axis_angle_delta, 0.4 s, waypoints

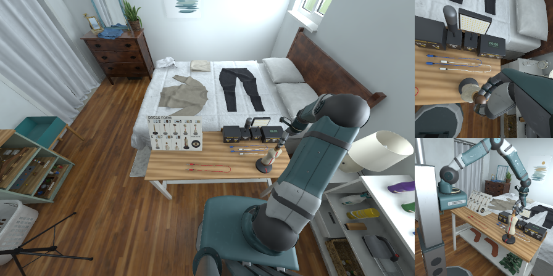R 521 -204 303, -51 31 -80, 69 -41 -60, 21, tips 14 28 124, 21 64 125, 4 65 125. Base. Head 7 55. Camera 11 181 1019, 58 7 -81, 12 -99 0

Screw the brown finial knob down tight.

position: -0.2 -0.2 -0.2; rotation: 0.00 0.00 -1.00 53.8; gripper: 0.6; thumb: 0.2 0.6 -0.1; index: 0.0 -0.1 0.0; middle: 0.0 -0.1 -0.1
base: 0.0 0.0 0.0
